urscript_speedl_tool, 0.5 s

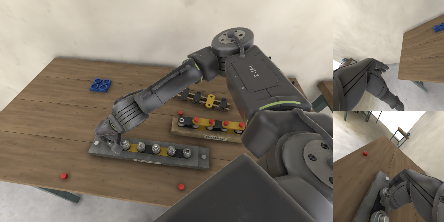R -184 481 252, -1 100 -1, -96 -1 29, 13, tips 13 22 104, 13 57 105, 6 37 54, -9 35 48, -18 35 44. L -566 221 62, 0 100 0, 54 0 -84, 81, tips 13 10 103, 18 -89 104, 3 -90 105, -11 -90 102, -24 -88 86. Base. Head -33 51. Camera 523, 0 78 62, 100 0 0

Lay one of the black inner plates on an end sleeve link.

speedl(in_tool([-0.005, -0.003, -0.043, 0.00, 0.00, 0.00]), a=5) # right
rq_move(182) # right
set_thumb([0.000, -0.014, 0.000]) # right
set_index([0.000, 0.013, 0.000]) # right
set_middle([0.000, 0.000, 0.009]) # right
set_ring([0.000, -0.001, 0.006]) # right
set_little([0.000, -0.004, 0.005]) # right
speedl(in_tool([0.000, 0.000, 0.000, 0.00, 0.00, 0.00]), a=5) # left
rq_move(0) # left
set_thumb([0.000, 0.000, 0.000]) # left
set_index([0.000, 0.000, 0.000]) # left
set_middle([0.000, 0.000, 0.000]) # left
set_ring([0.000, 0.000, 0.000]) # left
set_little([0.000, 0.000, 0.000]) # left
set_base([0.000, 0.000, 0.000])
set_head([0.00, 0.00])
